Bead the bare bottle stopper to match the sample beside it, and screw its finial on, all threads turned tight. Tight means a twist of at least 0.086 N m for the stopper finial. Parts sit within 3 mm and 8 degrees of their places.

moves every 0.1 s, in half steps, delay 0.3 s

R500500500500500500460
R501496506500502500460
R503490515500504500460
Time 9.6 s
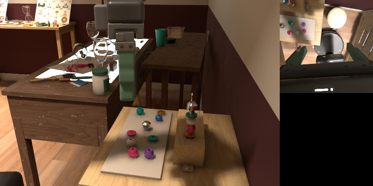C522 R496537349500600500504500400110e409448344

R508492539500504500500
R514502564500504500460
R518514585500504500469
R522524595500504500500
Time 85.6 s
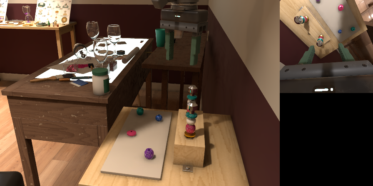C522 R528547415500600500428500569065e448463376

done
